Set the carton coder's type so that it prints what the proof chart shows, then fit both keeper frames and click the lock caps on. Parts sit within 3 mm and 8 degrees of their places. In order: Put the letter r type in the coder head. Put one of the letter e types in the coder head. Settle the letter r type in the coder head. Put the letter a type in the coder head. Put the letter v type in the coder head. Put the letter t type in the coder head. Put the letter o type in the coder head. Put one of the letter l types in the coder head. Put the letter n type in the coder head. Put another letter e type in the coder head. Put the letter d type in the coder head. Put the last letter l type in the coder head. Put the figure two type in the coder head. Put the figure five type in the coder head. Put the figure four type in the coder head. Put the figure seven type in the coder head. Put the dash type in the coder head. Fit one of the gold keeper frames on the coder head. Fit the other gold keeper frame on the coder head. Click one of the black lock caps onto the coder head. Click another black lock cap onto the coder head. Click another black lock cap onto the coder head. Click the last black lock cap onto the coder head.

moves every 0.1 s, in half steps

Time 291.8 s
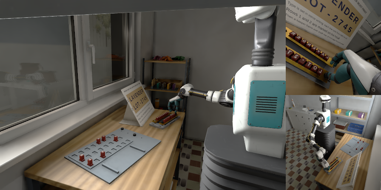C515 R565627599500600501419500559027t515525624i524568625m506568625r490541565l478539560e636579523

R502534498
R502534498
R500530498
R502522498
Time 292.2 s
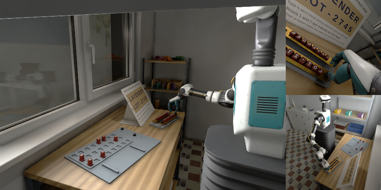C515 R565627599501600500419500559027t515526624i524568625m506568625r490541566l478539560e635580523

R502510498
R503496495
R505486493t499500501
R512482486
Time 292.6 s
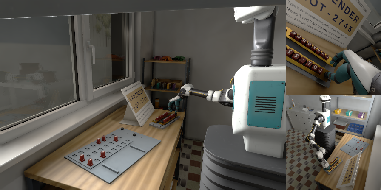C515 R566627598501600499420501559027t515526625i524568625m506568625r490541566l478539560e637578523

R519480479
R523488476
R521500479
R514510486
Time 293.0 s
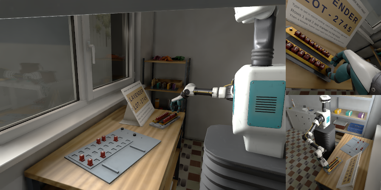C515 R569626595500600500419500559027t515526625i524568625m506568625r490541566l478539560e646570524

R505516491
R499518496
R499514496
R502508498
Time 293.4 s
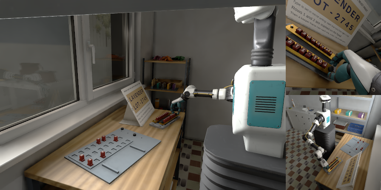C515 R569629594500600500419500559027t515526625i524568625m506568625r490541566l478539560e646572523

hold
hold
hold
Rt500507499i500496500m500495500
hold
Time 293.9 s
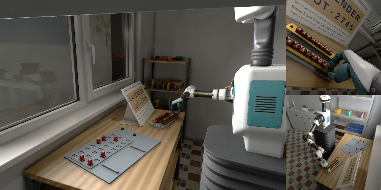C515 R570630595500600500419500559022t515529625i524566625m506566625r490541566l478539560e646572523

Rt500506500i500496500m500495500
Rt500499500i500495500m500495500
Rm500495500
Ri500495500m500495500
